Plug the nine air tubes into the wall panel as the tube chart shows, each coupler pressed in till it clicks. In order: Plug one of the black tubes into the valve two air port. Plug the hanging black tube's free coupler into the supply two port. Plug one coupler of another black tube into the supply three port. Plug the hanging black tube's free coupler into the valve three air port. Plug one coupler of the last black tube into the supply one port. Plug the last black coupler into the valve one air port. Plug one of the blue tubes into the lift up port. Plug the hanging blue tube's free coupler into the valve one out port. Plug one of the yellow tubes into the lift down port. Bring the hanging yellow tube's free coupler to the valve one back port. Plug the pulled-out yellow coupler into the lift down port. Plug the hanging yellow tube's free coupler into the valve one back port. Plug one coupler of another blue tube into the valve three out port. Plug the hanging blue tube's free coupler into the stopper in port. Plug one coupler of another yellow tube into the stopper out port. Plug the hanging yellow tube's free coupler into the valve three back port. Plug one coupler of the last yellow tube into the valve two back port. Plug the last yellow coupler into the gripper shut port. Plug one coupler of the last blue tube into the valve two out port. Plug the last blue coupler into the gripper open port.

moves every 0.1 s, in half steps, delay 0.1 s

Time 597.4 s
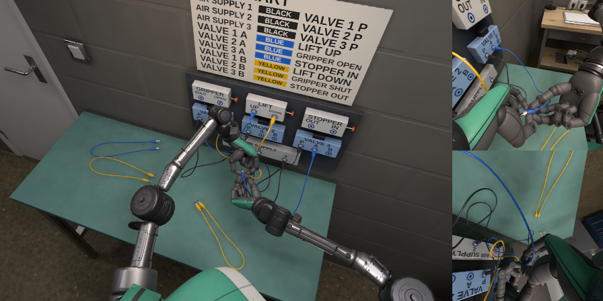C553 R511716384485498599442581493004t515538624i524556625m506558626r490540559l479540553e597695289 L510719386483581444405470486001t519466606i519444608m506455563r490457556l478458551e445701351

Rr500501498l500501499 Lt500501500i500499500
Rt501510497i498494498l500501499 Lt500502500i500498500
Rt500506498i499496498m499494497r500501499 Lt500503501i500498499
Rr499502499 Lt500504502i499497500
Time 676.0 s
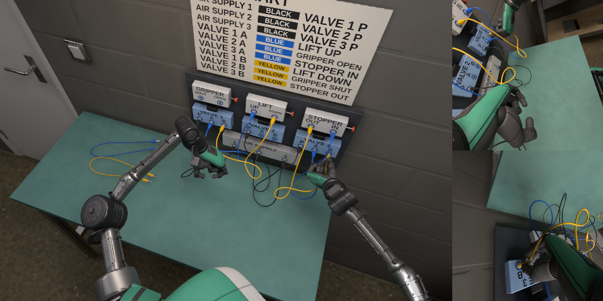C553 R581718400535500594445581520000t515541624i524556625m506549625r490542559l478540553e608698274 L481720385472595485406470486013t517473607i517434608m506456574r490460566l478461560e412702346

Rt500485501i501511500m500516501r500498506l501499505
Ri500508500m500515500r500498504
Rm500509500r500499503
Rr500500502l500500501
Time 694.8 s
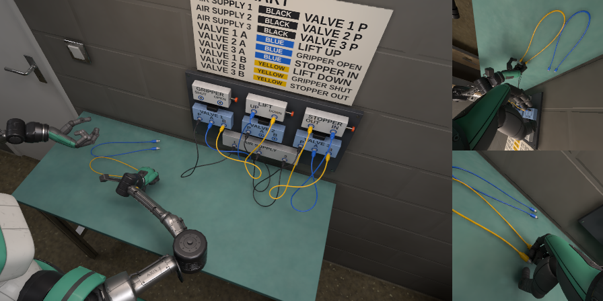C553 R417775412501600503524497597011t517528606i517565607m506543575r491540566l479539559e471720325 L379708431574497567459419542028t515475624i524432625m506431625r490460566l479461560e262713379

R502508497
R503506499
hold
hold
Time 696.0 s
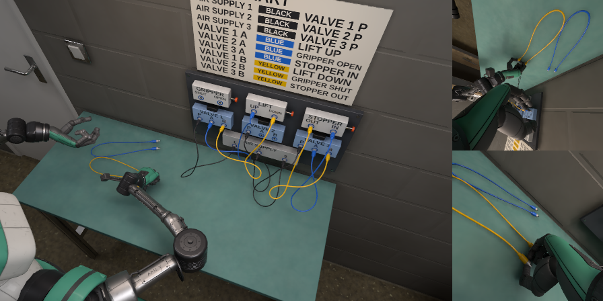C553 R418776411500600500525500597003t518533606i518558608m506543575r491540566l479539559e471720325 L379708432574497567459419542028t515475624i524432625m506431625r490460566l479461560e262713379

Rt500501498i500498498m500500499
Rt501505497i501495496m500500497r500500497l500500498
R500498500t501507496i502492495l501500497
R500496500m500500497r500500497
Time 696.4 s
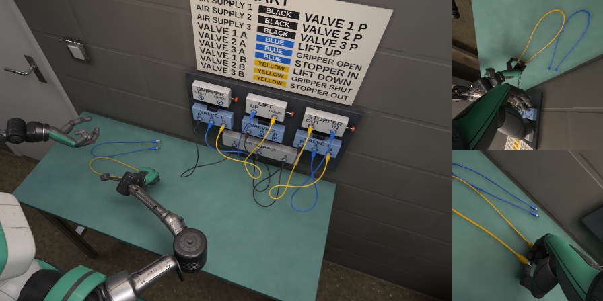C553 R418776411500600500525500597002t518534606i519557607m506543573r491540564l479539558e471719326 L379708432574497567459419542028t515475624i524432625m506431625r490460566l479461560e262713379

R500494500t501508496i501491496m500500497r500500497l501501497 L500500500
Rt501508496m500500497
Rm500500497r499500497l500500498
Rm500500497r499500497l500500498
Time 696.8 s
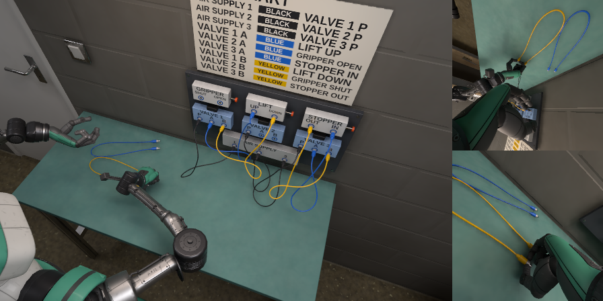C553 R418775411500600500525500597001t518534606i519557607m506543569r491540561l479540555e471719326 L379708432574497567459419542028t515475624i524432625m506431625r490460566l479461560e262713379

hold
Rt500505498i501496498r500500499
Rt500500499i500499500m500500502r500500502l500500501
Rt500499500i500501500m500500502
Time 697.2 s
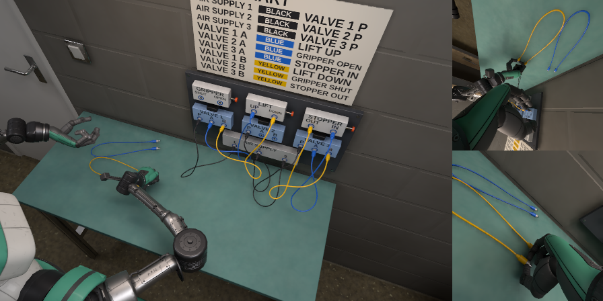C553 R418775411500600500525500597001t518534606i519557608m506543567r490540558l479540553e471719326 L379708432574497567459419542028t515475624i524432625m506431625r490460566l479461560e262713379

Rt500498500i499502500
Rt500497501i500503500
Rt500496501i499505500m500500501r500500501l501500501
Rt500495500i499507500m500500502r500500502l501499502
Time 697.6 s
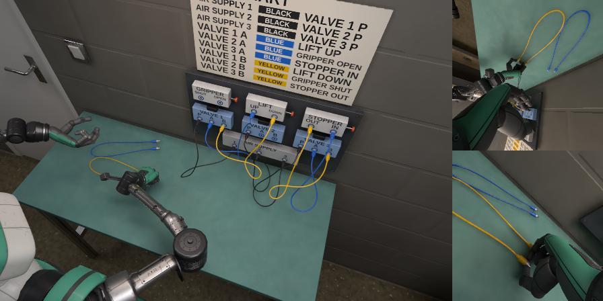C553 R418775411500600500525500597005t518531607i518560608m506543568r490540560l478540554e471719326 L379708432574497567459419542028t515475624i524432625m506431625r490460566l479461560e262713379

Rt500497500m500499503l500499504
Rm500500504r500500502
Rr500500502l500500502
Rm500501502r500500502l501500502
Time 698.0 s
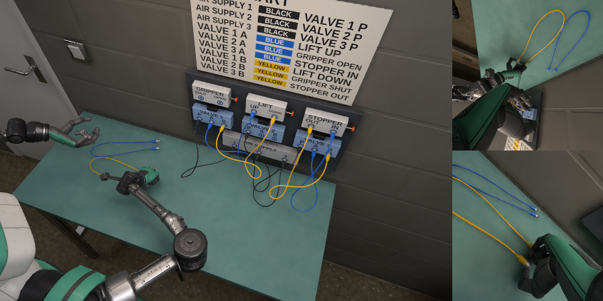C553 R418775411500600500525500597012t518527607i517566608m506543572r490540563l478539558e471719326 L379708432574497567459419542028t515475624i524432625m506431625r490460566l479461560e262713379

R501496498r500500502
R501490498m500500501r500500502
R500482500
R503478499
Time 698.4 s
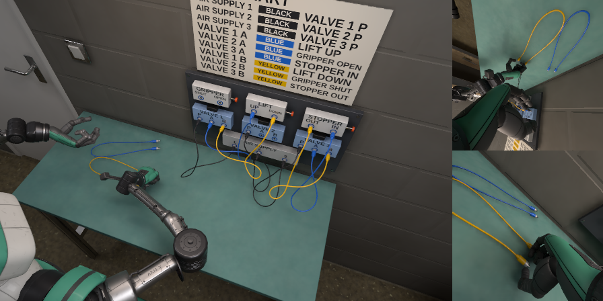C553 R418774411500600500524500597012t518527607i517566608m506543574r490540565l479539560e471719325 L379708432574497567459419542028t515475624i524432625m506431625r490460566l479461560e262713379

R507476497
R508480495
hold
R501498498
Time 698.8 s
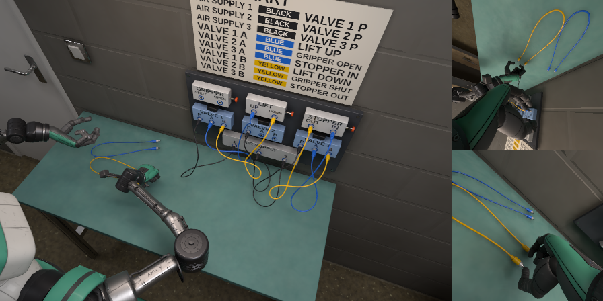C553 R419769411500600500525500597012t518527607i517566608m506543574r490540566l479539560e472717324 L379708432574497567459419542028t515475624i524432625m506431625r490460566l479461560e262713379

hold
R500500500
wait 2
R496506499500508500500
R492512497500518500500
R491514496500522500500e488502518
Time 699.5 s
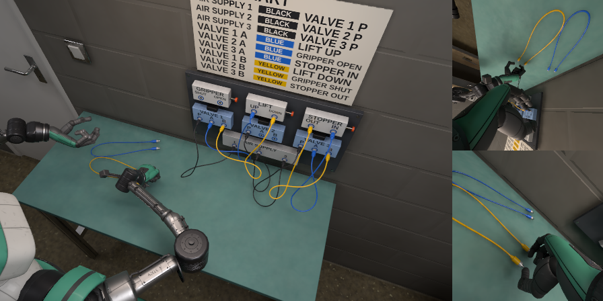C553 R419770411500600500527500596012t518527607i517566608m506543574r490540566l479539560e472717325 L379708432574497567459419542028t515475624i524432625m506431625r490460566l479461560e262713379

R492514497500522500500
R496518499500514500500
R498522499
R498522499
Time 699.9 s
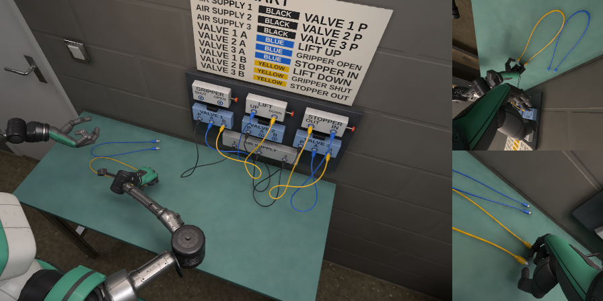C553 R417774410500600500540500592012t518527607i517566608m506543574r490540566l479539560e469719328 L379708432574497567459419542028t515475624i524432625m506431625r490460566l479461560e262713379

R500518500
R500510500
hold
Ri500501501
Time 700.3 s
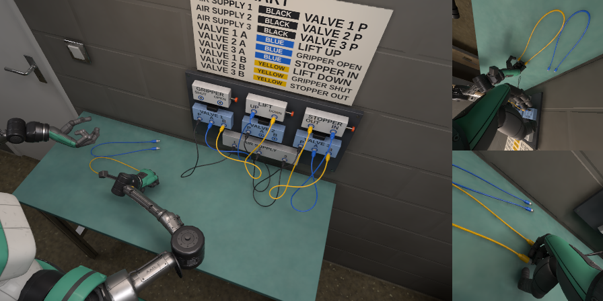C553 R417777410500600500540500592012t518527607i517566607m506543574r490540566l479539560e469720328 L379708432574497567459419542028t515475624i524432625m506431625r490460566l479461560e262713379

hold
Rt500503500i500498501
Rt500505500i500496501
hold
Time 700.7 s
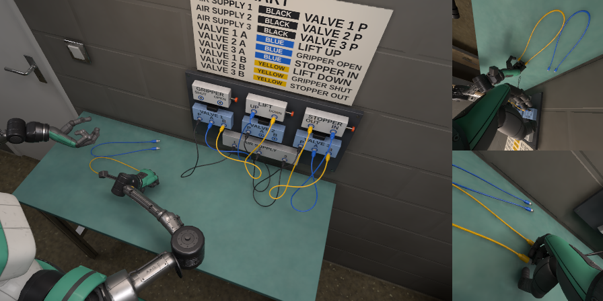C553 R417777410500600500540500592010t518529607i518565607m506543574r490540566l479539560e469720328 L379708432574497567459419542028t515475624i524432625m506431625r490460566l479461560e262713379

Rt500503500i501496501
Rt500502500i501495501
R499504497
R499502497t500502500i500495500
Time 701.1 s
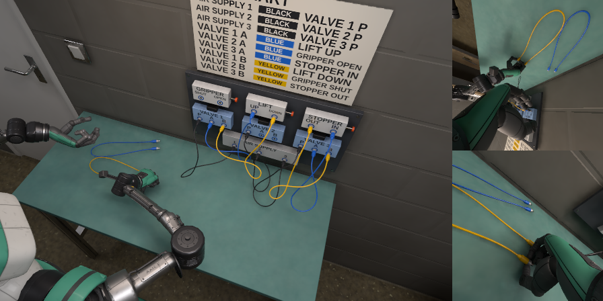C553 R417777411500600501540500592003t518533607i519559608m506543574r490540566l479539560e469720328 L379708432574497567459419542028t515475624i524432625m506431625r490460566l479461560e262713379

Rt500500499i500499499
Rt500503498i500496498m500500498r500501498l500501498
Rt501507496i501494496m500500497r500500497l500500497
Rt501508496i501493497m500500497r500500497
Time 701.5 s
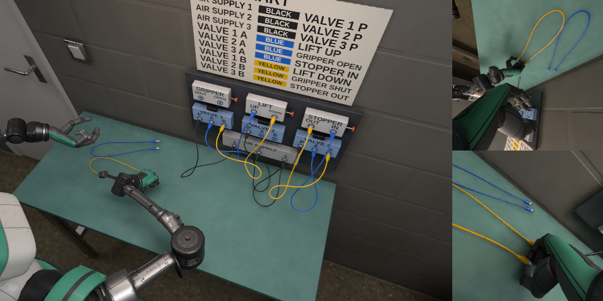C553 R417777410500600500540500592002t517533606i519558607m507543573r490540565l479539559e469720328 L379708432574497567459419542028t515475624i524432625m506431625r490460566l479461560e262713379

R500500500t501509496i501492497m500500497r500500497l501500497
R500496500m500500497r500500497
R500490500m500500497r500500497l501501498
R500478500m500500497r500500497l500500498
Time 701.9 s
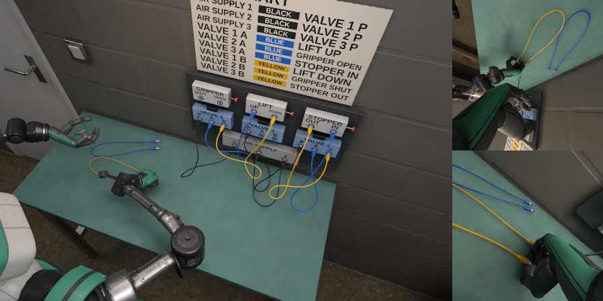C553 R417776410500600500540500592001t518535606i519557607m507543569r490540561l479539555e469720328 L379708432574497567459419542028t515475624i524432625m506431625r490460566l479461560e262713379

R500462500i502492496m500500497l500500498
R502442501
R502428504500498500500m500500497r500501498l500501498e503466502
R505436503496486499500e507466497
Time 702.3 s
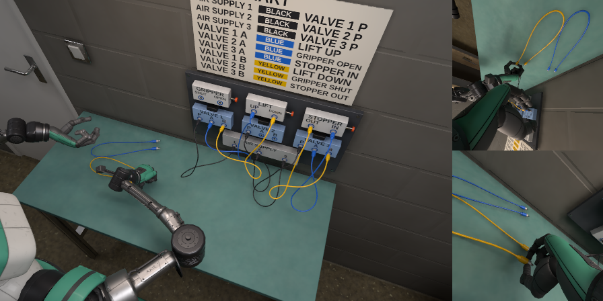C553 R417767411500600500540500592000t518535606i520557608m507543566r491540558l479540553e470718328 L379708432574497567459419542028t515475624i524432625m506431625r490460566l479461560e262713379

R508446505492474502500e509472489
R511454505489468502500m500501499r499501499l500501499
R514452504489466502500
R512454503489466502500
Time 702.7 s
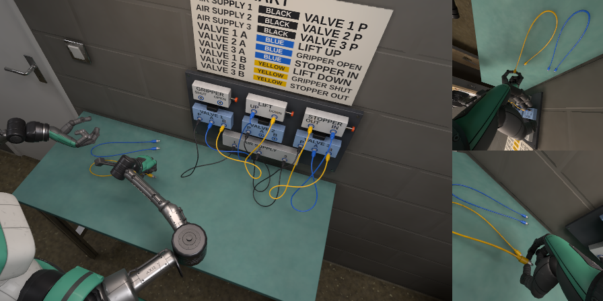C553 R419755411500600494522506597001t517535606i520557608m507544563r490541557l478541551e471711327 L379708432574497567459419542028t515475624i524432625m506431625r490460566l479461560e262713379

R511450505491466503500m500501499r500502499 L502500497
R511450505491466503500 L524502478
R512452503490464505500 L550504456
R512452503488464504500 L569506438
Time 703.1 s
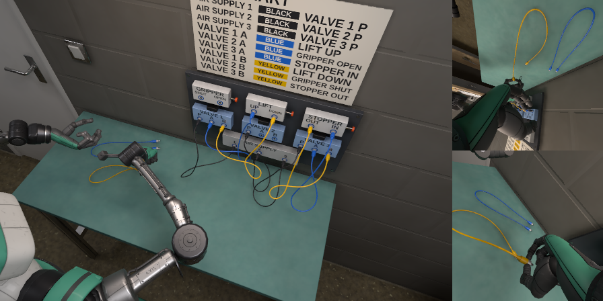C553 R422745412500599487497513599001t517535606i520557608m507545562r490543556l478541551e472708326 L383709429574497567459419542028t515475624i524432625m506431625r490460566l479461560e263713380

R513452506489464502500 L579508430e551500536
R511450505489466502500e487478516 L584510426
R511450505489466502500e486476515 L585510424
R511450505492466502500 L585508422
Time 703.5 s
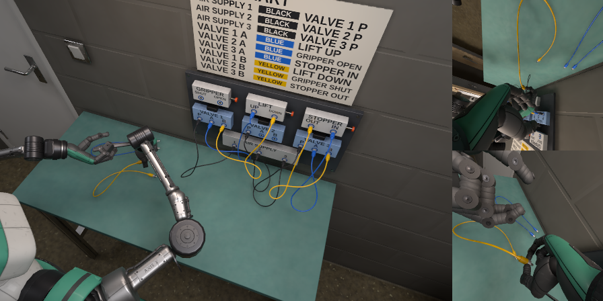C553 R424735413502598478471521593001t517535606i520557608m507545562r490543556l478541551e470704328 L399711414574497567459419542028t515475624i523432625m506431625r490460566l479461560e274713387

R511452505489466502500 L580510425498502499500
R511452505489464502500 L567508438
R509454504490466501500 L549506453
R508462503492474502500 L526502474
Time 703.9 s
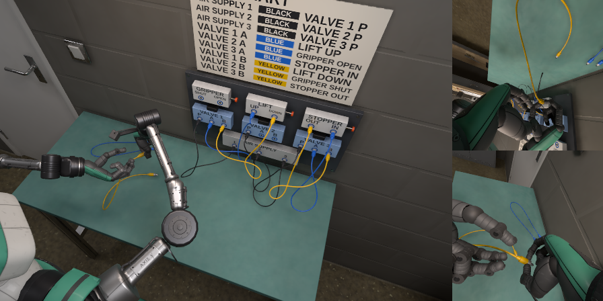C553 R427725413507596472447527581001t517535606i520557608m507545562r490543556l478541551e465700334 L415713400574497567459419542028t515475624i523432625m506431625r490460566l479461560e291714393

R504472501494482501500
R502484501497488501500
R500492500
R502496501500498500500
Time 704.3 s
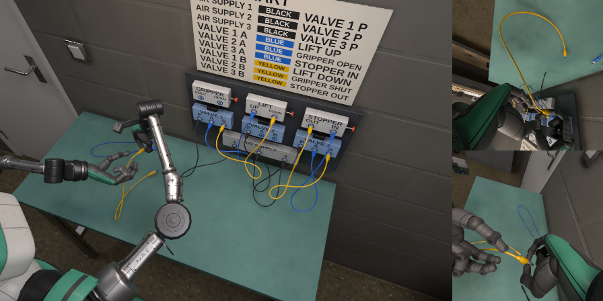C553 R428720414510595470438529573001t517535606i520557608m507545562r490543556l478541551e461697337 L417713398574497567459419542028t515475624i523432625m506431625r490460566l479461560e296715394

hold
hold
hold
Rt502508497i500492495
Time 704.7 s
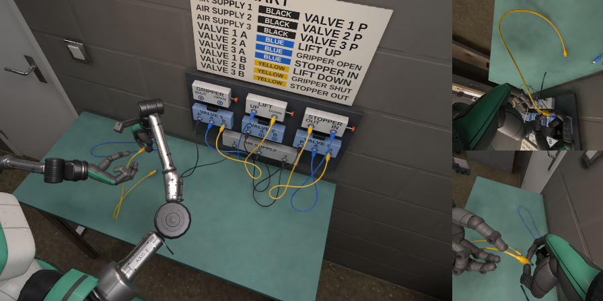C553 R428719414510595470437529572001t517535606i520557608m507545562r490543556l478541551e460697338 L417713398574497567459419543028t515475624i523432625m506431625r490460566l479461560e296715394

hold
hold
hold
hold
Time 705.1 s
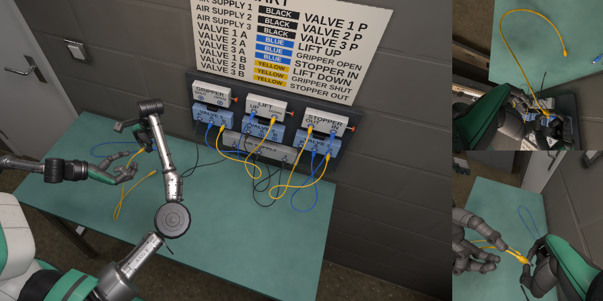C553 R428719414510595470437529572001t518534606i519557607m507545562r490543556l478541551e460697338 L417713398574497567459419543028t515475624i523432625m506431625r490460566l479461560e296715394

L519498515499496502500
L535496530497492505500
L535500535
R501500498 L521506533
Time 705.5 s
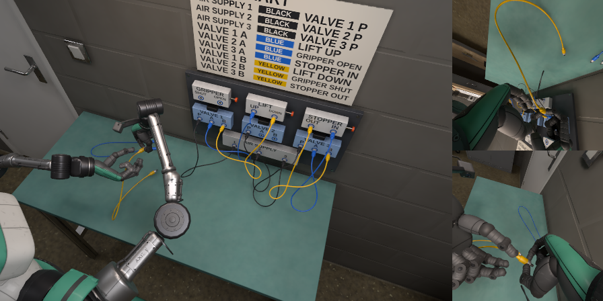C553 R428719414510595470437529572001t518534606i519557607m507545562r490543556l478541551e460697338 L422713402572500569459419542028t515475624i523432625m506431625r490460566l479461560e300714395

L507510526
L497512519
L493510514
L493508510
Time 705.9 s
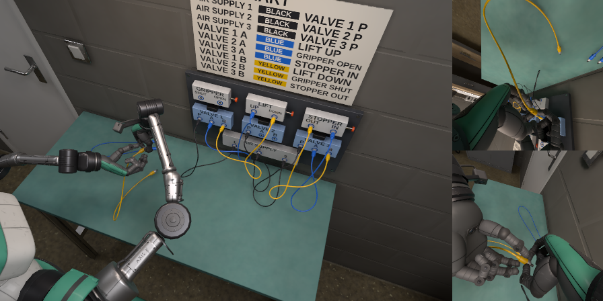C553 R428719414510595470437529572001t518534606i519557607m507545562r490543556l478541551e461697338 L423715408572500569459419542028t515475624i523432625m506431625r490460566l479461560e301714395

hold
hold
hold
hold
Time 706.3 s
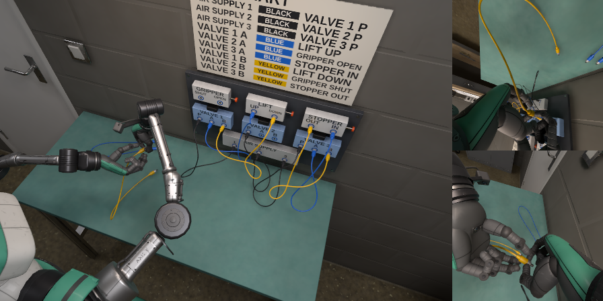C553 R428719414510595470437529572001t518534606i519557607m507545562r490543556l478541551e461697338 L422716408572500569459419542028t515475624i523432625m506431625r490460566l479461560e300715395

Lt500495500i500505500m500505500
hold
Li500505500m500505500
Lt500496500i500506500m500505500
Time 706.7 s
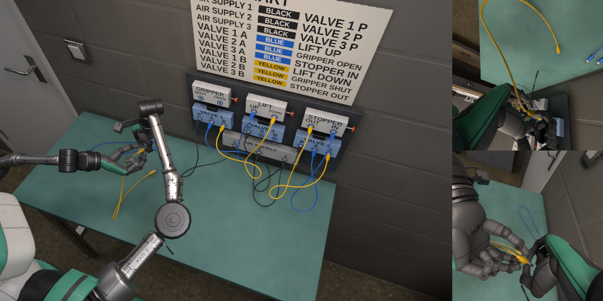C553 R428719414510595470437529572001t518534606i519557607m507545562r490543556l478541551e461697338 L422716408572500569459419542020t515471624i524436626m506436625r490460566l479461560e300715395

Li500505500m500505500
Lt500496500i500506500m500505500
Lt500496500i500506500m500505500
Lt500496500i500501500m500505500
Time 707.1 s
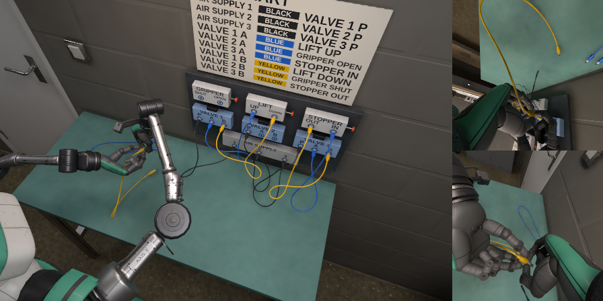C553 R428719414510595470437529572001t518534606i519557607m507545562r490543556l478541551e460697338 L422716408572500569459419542012t515468624i524441626m506441625r490460566l479461560e300715395

Lt500496500i500499499m500505500
Lt500497499i499505499m500502499
Lt500491497i499509498m500505497r500500498l500500498
Lt501488496i498511497m500507496r500500497
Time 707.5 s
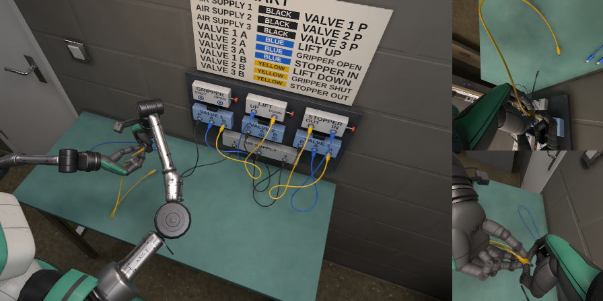C553 R428719414510595470437529572001t518534606i519557607m507545562r490543556l478541551e460697338 L422716408572500569459419542006t515465624i524443626m506444626r490460566l479461560e300715395

Lr500500497l501500497
Lr500500497
Lr500500497l501500497
Lr500500497
hold
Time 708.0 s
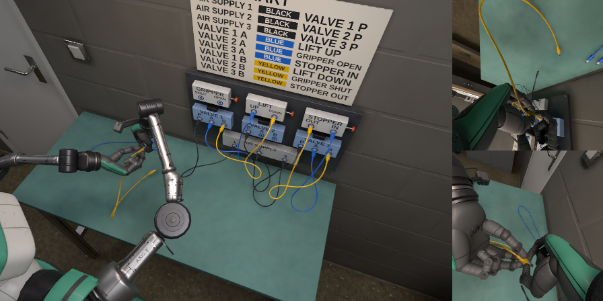C553 R428719414510595470437529572001t519534606i519557607m507545562r490543556l478541551e460697338 L422716408572500569459419542004t515464624i524445626m506445625r490460562l479461556e300715395

Rt500504498i501496498 Li498508497r500500497l500500498
Rt500499500i500499500 Lt501490497m499506498l500500498
Ri500501500 Li499507498m499505498r500499497l500500498
Rt500498500i500501500 Lt501491498l500499498
Rt500498501i500502500
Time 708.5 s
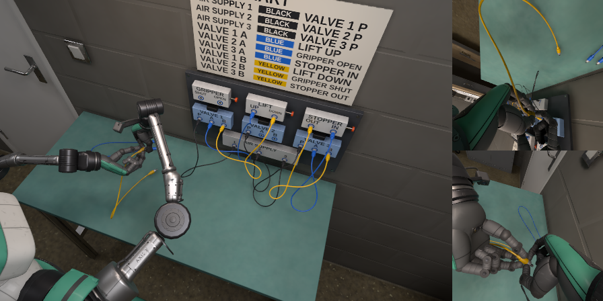C553 R428719414510595470437529572003t518533606i518558607m507545562r490543556l478541551e460697338 L422716408572500569459419542004t515464624i524445626m506445626r491460558l479461553e300715395

Rt500497501i499503500 Lr499499499l500499499
Rt500493500i499508500m500499504r500498504l500500502 Lm500505498l500499499
Rt499495499m500498507l500499503
Rt499498499m500499508r500498507l501498506 Li498508498r500498499l500499500
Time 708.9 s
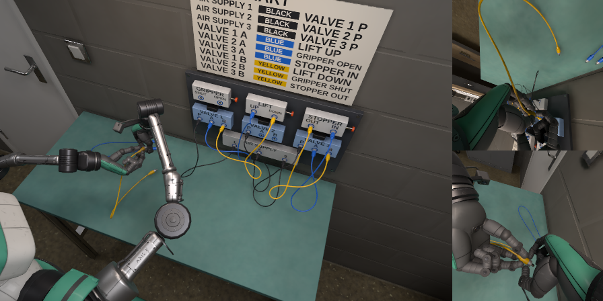C553 R428719414510595470437529572009t518529607i518562607m507545563r490542556l478541552e460697338 L422716409572500569459419542003t515464625i525445626m506446625r490459556l478459551e300715395

Rm500500506
R500498500m500500505r500500504l500500503
R501498503r500500502l500500502 Lt501490497
R507488512r500500502l500500502 L488496507
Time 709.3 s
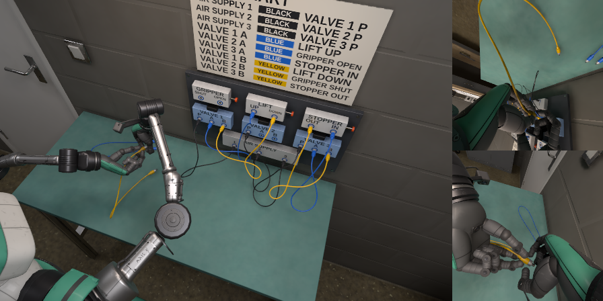C553 R428719414510595470437529572013t517527606i517567607m507544571r490540563l479539557e460697338 L422716409572500569459419542003t515464625i525446627m506447625r490457556l478458551e300715395

R517472525r500500502 L468490520
R540466523 L448484533501502498500
R570474503 L435482541
R563502491504500501500 L431482543501502498500
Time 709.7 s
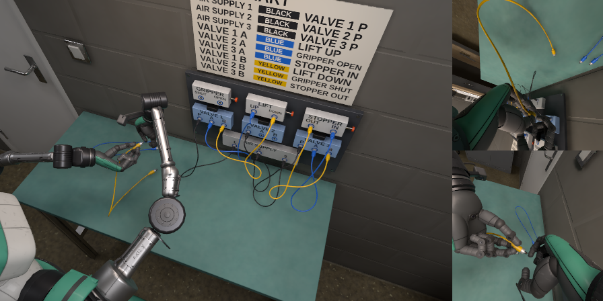C553 R433715418510595470437529572013t517527606i517567607m507543574r490541566l478539559e456694340 L416714412572499569459419542003t515464625i525446627m506447625r490457556l478458551e294714394

R522540500509500504500e534524474 L431480543501502498500
R481572514514500504500 L433480544501502498500t501489497i497508497m500505498
R464584519517502506500 L437482542501502498500t501490497
R461584520519502508500 L453486532
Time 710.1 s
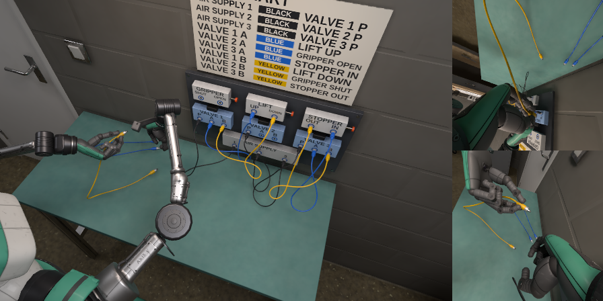C553 R439722418508597476437524574013t517527606i517567607m507543574r490541566l478539559e462698337 L402710422574498568459419542003t515464625i525446627m506447625r490457556l478458551e279714390

R465584518519502508500 L480494513
R465586518519502508500
R465586518519502508500e513546484
R467574517517502506500 L500498500
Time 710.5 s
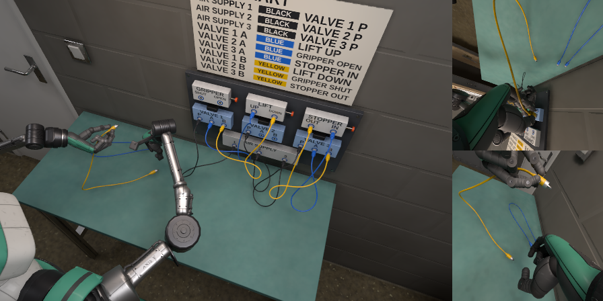C553 R432738422504599487437512577013t517527606i517567607m507543574r490541566l478539559e466710333 L396708426574497567459419542003t515464625i525445627m506447625r490457556l478458551e274713387

R475556512514502504500
R483536508508500503500
R492518505504500501500
R497508501
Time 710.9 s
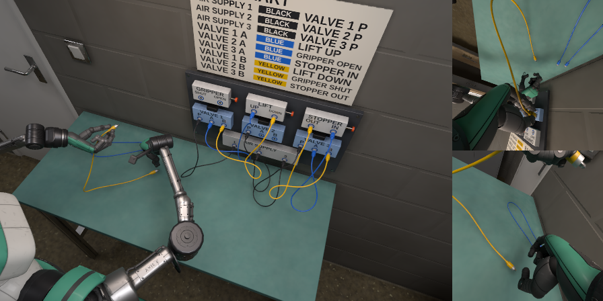C553 R425753426500600498438501578013t517527606i517567607m507543574r490541566l478539559e467716331 L396708426574497567459419542003t515464625i525445627m506447625r490457556l478458551e274713387

R498504499502500501500
R500500500
hold
hold
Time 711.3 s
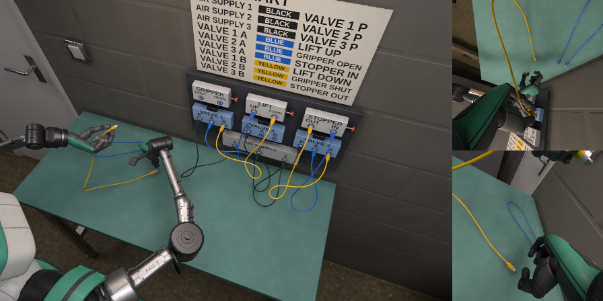C553 R425754427500600500438500578013t517527606i517567607m507543574r490541566l478539559e467717331 L396708426574497567459419542003t515464625i525445627m506447625r490457556l478458551e274713387

hold
hold
hold
hold
L500500500
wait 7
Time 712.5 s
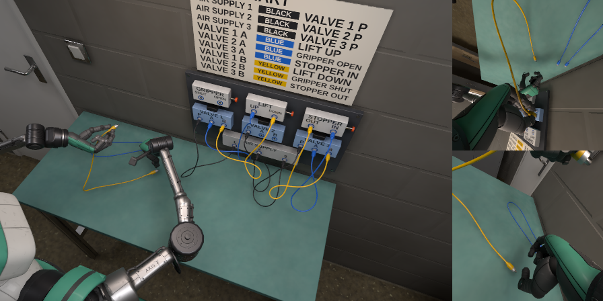C553 R425754427500600500438500578013t517527606i517567607m507543574r490541566l478539559e467717331 L396708426574497567459419542003t515464625i525445627m506447625r490457556l478458551e274713387

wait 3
R499534502500510500500
R499570504500520500500
R498588506500526500500
R498582506501524498500e500524493
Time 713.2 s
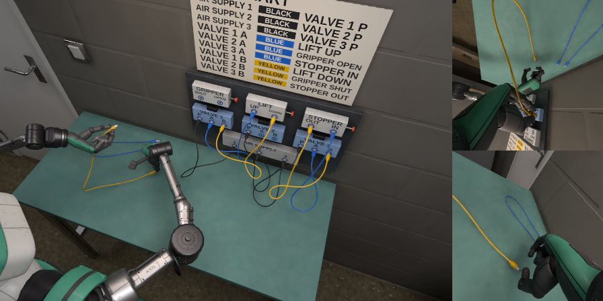C553 R425764427500600499445500584013t517527606i517567607m507543574r490541566l478539559e467720330 L396708426574497567459419542003t515464625i525445627m506447625r490457556l478458551e274713387

R499560502501514498500e501516496
R500536500e499510497
R500522500
R500516500502500501500
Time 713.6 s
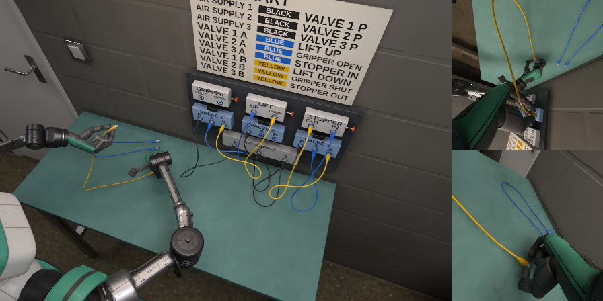C553 R425775428500600500453501588013t517527606i517567607m507543574r490541566l478539559e467724329 L396708426574497567459419542003t515464625i525445627m506447625r490457556l478458551e275713388

R500510500
hold
Ri500500501
R501502498
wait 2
Rt500504500i500497501
Rt500505500i500496501
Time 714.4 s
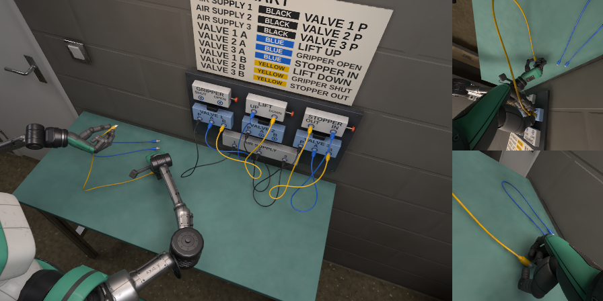C553 R425777428500600500453500588013t517527606i518566607m507543574r490541566l478539559e467725329 L396708426574497567459419542003t515464625i525446627m506447625r490457556l478458551e274713388

Ri500496500
Ri500496500
Rt500502500i500496500
Ri500496501
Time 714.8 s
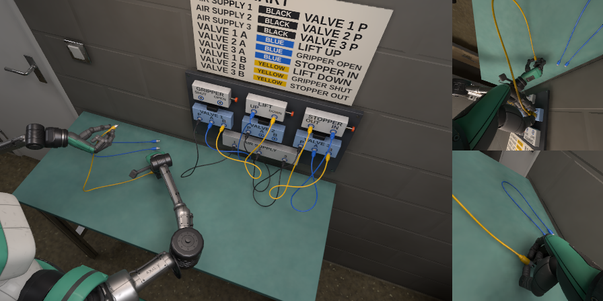C553 R425777428500600501453499588006t517532606i518562607m507543574r490541566l478539559e467725329 L396708426574497567459419542003t515464625i525445627m506447625r490457556l478458551e274713388

Rt500502500i500496501
Rt500503500i500500501
Rt500501499i500498499
Rt501504497i501495497m500500498r500500498l501500498
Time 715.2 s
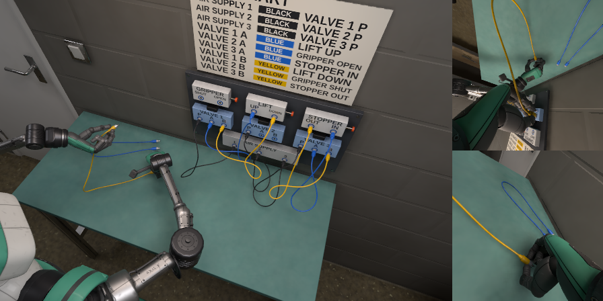C553 R425777428500600501453499588003t517534607i518559608m507543574r490541566l478539559e467725329 L396708426574497567459419542003t515464625i525445627m506447625r490457556l478458551e274713388

Rt501507496i502492496m500500497r500500497
Rm500500497l501500497
R498500499t501508497i501492497m500500497r500500497
Rm500500497r500500497l500500498
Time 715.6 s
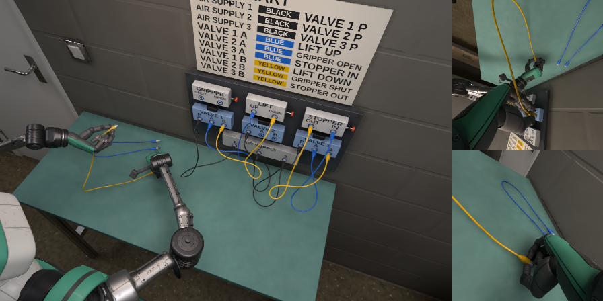C553 R425777428500600500453500588001t518535605i519557606m507543571r490541563l479540557e467725329 L396708426574497567459419542003t515464625i525445627m506447625r490457556l478458551e274713388

Rt501509496m500500497r500500497l500500498
Rm500500497r500500497l500500498
hold
R500498500m500500497r500501497l500501498
